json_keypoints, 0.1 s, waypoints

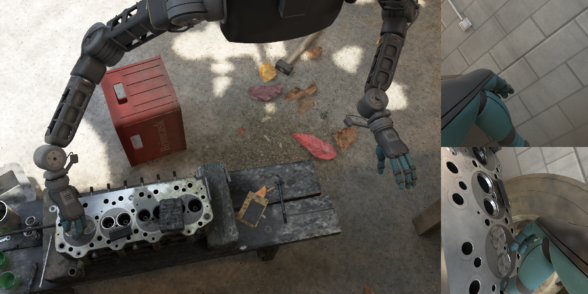R 373 -684 178, 34 -38 -86, 82 57 7, 51, tips 15 15 124, 24 79 125, 6 83 125, -10 41 66. L 449 251 278, 70 5 -71, -71 -5 -70, 96, tips 15 12 123, 21 -106 124, 4 -106 125, -13 -107 122. Base. Camera 838 -327 1432, -45 9 -89, 20 98 0
{"right": {"points": [332.6, -638.3, 281.0, 343.9, -704.2, 175.1, 402.2, -663.5, 180.0], "thumb": [15.2, 14.5, 124.4], "index": [23.6, 79.0, 125.3], "middle": [5.7, 82.8, 124.6], "ring": [-9.8, 40.7, 65.9]}, "left": {"points": [365.0, 244.6, 364.0, 407.8, 248.0, 237.8, 490.2, 253.9, 319.2], "thumb": [15.0, 12.0, 123.1], "index": [21.1, -105.7, 124.2], "middle": [4.0, -106.2, 125.3], "ring": [-12.6, -106.9, 121.5]}, "base": [0.0, 0.0, 0.000]}

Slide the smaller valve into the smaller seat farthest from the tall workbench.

{"right": {"points": [332.6, -638.2, 280.9, 344.1, -703.9, 175.0, 401.9, -663.6, 179.9], "thumb": [15.3, 14.0, 124.4], "index": [23.6, 79.2, 125.3], "middle": [5.8, 80.0, 125.6], "ring": [-9.7, 40.8, 65.1]}, "left": {"points": [365.1, 244.1, 364.2, 407.6, 247.9, 237.9, 490.2, 253.8, 319.2], "index": [21.1, -105.6, 124.2]}, "base": [0.1, 0.0, 0.000]}
